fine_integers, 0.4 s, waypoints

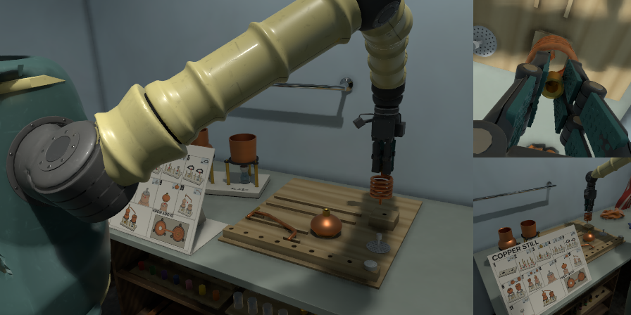R 845 -435 948, 0 0 -100, 100 7 0, 17. Camera -267 -781 1397, 74 58 -34, 60 -80 -6
84514,-43545,94792,-21450,-22917,-2,1662

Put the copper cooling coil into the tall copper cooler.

85173,-28549,100517,-20559,-23757,31,0
